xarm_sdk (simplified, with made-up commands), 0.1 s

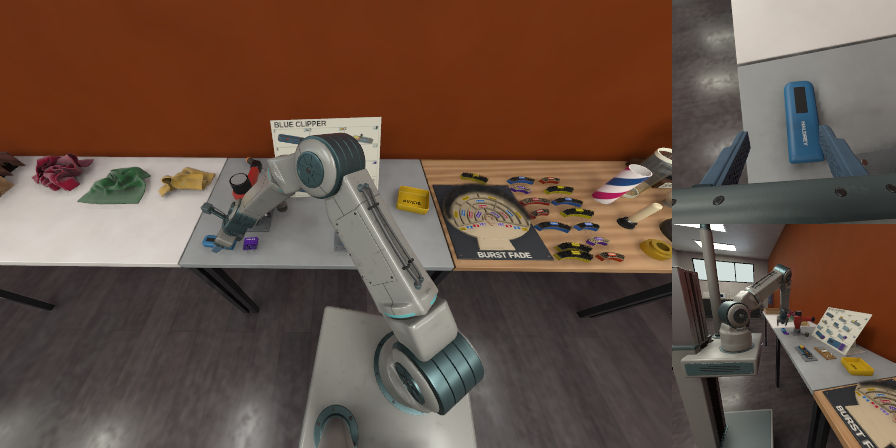R 338 621 73, -2 65 -76, 100 3 0, 70. Base. Camera -4 162 729, 58 9 -81, 16 -99 0
arm.set_servo_cartesian([338.4, 621.1, 73.2, 179.8, -40.9, 91.8])
arm.set_gripper_position(541)
base.move(0.0, 0.0, 0.0)

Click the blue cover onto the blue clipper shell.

arm.set_servo_cartesian([352.9, 675.0, 65.6, 179.6, -43.4, 91.9])
base.move(0.2, 0.0, 0.0)
